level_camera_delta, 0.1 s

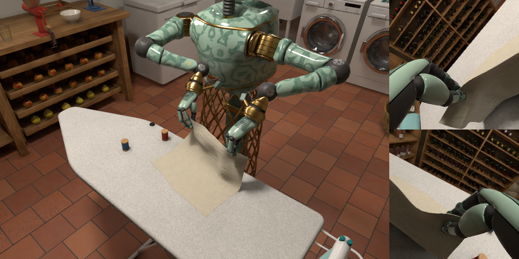R -19 618 834, 13 94 -32, -75 -11 -65, 0, tips 14 30 105, 22 40 105, 4 39 106. L 112 595 673, -7 100 -5, 73 8 67, 0, tips 15 -34 105, 16 -44 106, 4 -42 106. Camera 1618, 0 61 80, 100 0 0

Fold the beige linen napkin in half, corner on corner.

R483525490506506492501t500518494i495490496m500495497 L475527481502505498500t499485494i501511496m500505497
